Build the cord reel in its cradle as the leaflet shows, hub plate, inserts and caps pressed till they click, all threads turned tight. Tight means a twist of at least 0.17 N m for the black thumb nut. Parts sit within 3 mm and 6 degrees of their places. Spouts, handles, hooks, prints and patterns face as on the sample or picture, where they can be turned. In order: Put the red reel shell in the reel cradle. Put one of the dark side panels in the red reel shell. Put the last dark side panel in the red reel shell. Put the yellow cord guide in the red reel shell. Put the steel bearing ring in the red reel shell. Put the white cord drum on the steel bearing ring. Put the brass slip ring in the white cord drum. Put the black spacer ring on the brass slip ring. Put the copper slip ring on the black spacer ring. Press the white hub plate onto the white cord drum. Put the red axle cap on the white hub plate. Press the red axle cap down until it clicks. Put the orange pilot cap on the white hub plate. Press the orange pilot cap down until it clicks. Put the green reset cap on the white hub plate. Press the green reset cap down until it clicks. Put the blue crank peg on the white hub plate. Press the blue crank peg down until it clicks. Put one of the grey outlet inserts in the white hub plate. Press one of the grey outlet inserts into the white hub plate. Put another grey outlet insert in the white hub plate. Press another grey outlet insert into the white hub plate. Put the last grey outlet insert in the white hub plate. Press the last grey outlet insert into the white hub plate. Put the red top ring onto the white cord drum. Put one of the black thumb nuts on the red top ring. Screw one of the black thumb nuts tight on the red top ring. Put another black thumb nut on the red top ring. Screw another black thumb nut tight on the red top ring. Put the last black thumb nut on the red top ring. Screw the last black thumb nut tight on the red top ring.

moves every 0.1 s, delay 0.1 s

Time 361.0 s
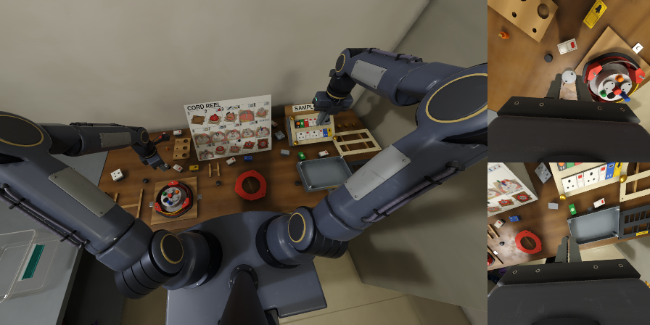C560 R573621363500600500600500499003e574536289 L402670337500600501563501422027e399553287

L505494449
L509492449
L511492451499499499500
L511496457
L510501466500499500500
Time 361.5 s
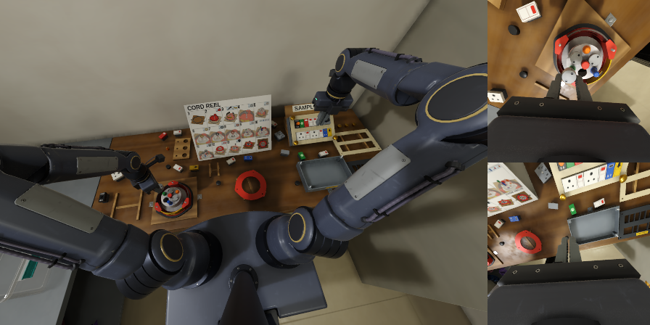C560 R573620363500600500600500499003e574536289 L406667310500600501564500423027e402542270

L507508479
L503514489
L501513496
L500509499
L500506499
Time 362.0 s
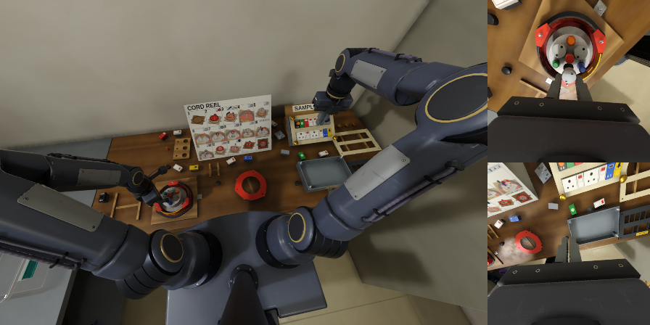C560 R573621363500600500600500499003e574536289 L409672302500600501564500423027e403542269

L500504499
hold
hold
L500500499
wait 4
L500501500
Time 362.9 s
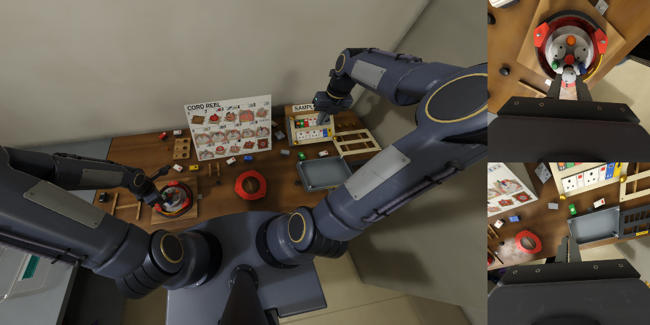C560 R573621363500600500600500499003e574536289 L408674302500600501564501423027e402543272

L499503501
L499505501
L500506500
L500505499
L500503499
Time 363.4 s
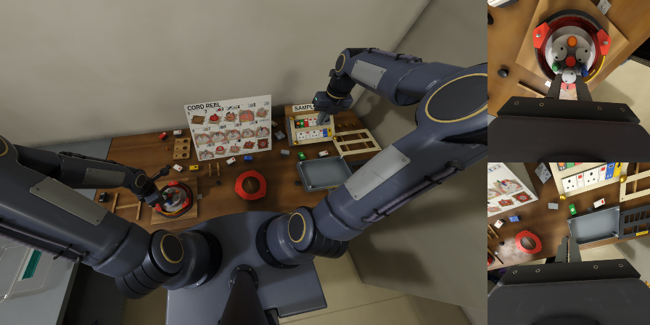C560 R573621363500600500600500499003e574536289 L408676303500600500564500423027e402544274

L500502499
L500502499
L500502499
L500502499
L500502499
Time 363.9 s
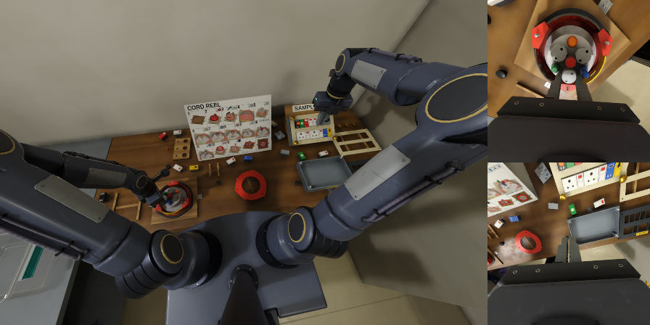C560 R573621363500600500600500499003e574536289 L408678303500600501564501423027e401545276

L500503499
L500504500
L500505500
L500504499
L501503499
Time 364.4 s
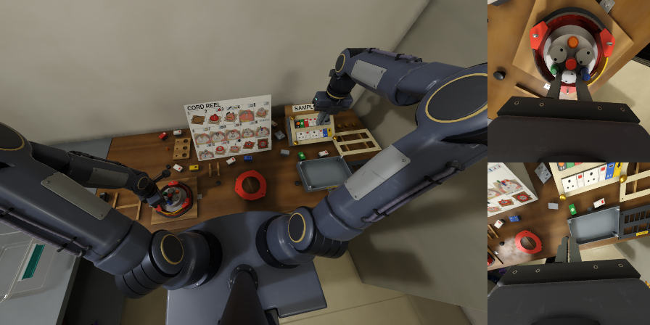C560 R573621363500600500600500499003e574536289 L408680303500600501564500423027e401547279

hold
hold
L500501499
hold
L500501499500500500510
L500501499500500500505
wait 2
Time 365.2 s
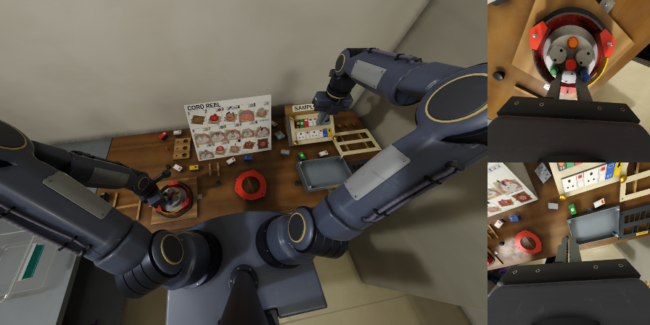C560 R573621363500600500600500499003e574536289 L408680303500600501564501424027e401547280

hold
L500500499
hold
hold
L500496499
L500493499
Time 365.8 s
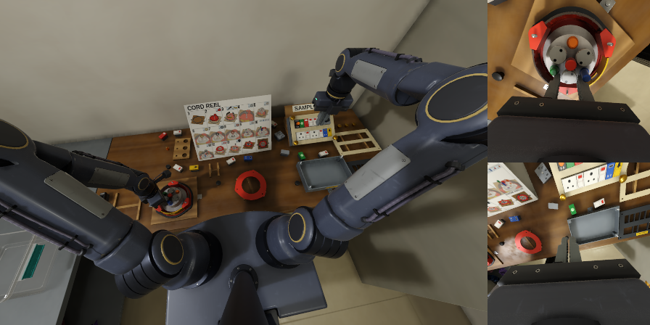C560 R573620363500600500600500499003e574536289 L408681303500600501564501423032e401547280

L500491499
L500492499
L500495499
hold
hold
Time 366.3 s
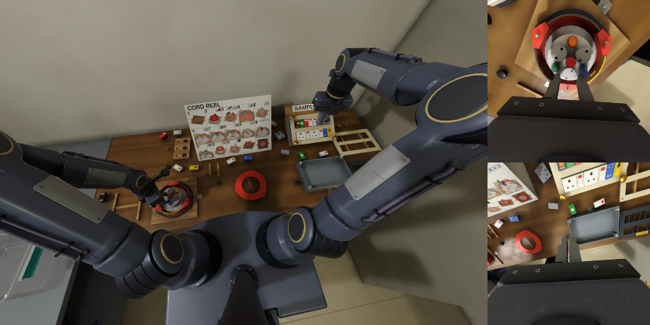C560 R573621363500600500600500499003e574536289 L408677303500600501564501423032e402545276

L500500499500500500474
hold
hold
hold
hold
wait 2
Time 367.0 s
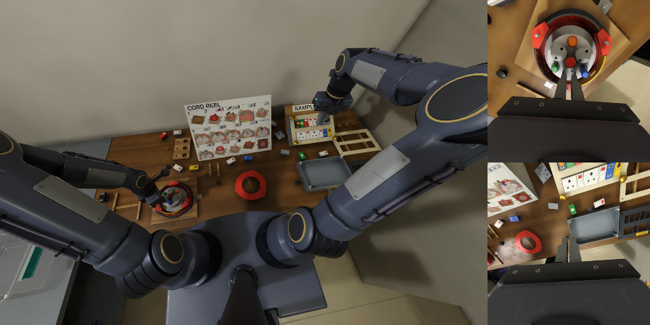C560 R573621363500600500600500499003e574536289 L408677303500600501564501423003e401545276

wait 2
L501500500
L503500501
L504500502
L503500502
L501502501
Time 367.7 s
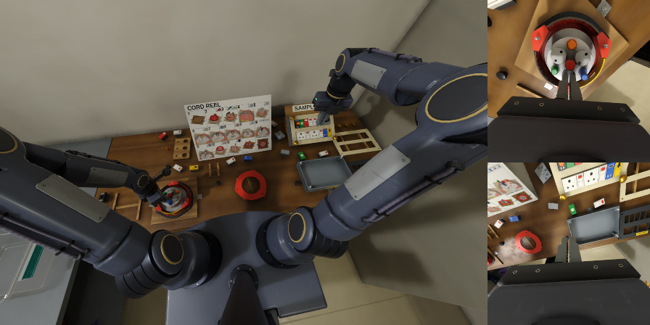C560 R573621363500600500600500499003e574536289 L409678303500600501564501423003e402545277

L501504499
L500506499
L500508499
L500511499
L500514499
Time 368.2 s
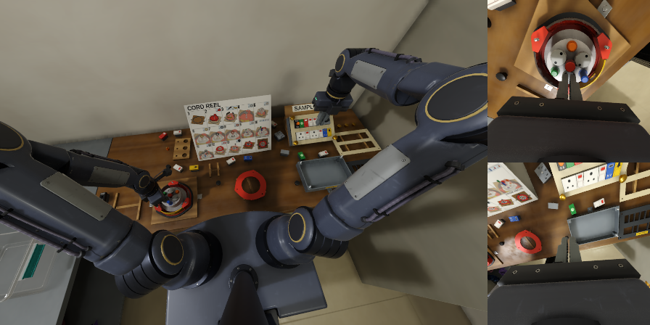C560 R573621363500600500600500499003e574537289 L409679304499600501564501423003e402546279

L501515500
L501516500499500499500
R499499500
R499500500 L499500500500500500500
hold
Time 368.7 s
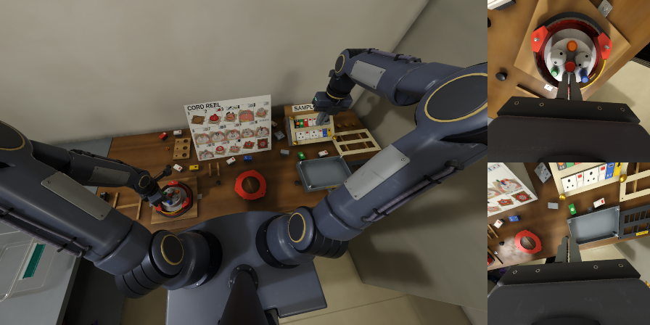C560 R573621364500600500600500499003e573536290 L409679304500600501564501423003e402546280

hold
R500498499
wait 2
L500500499
L500499499
hold
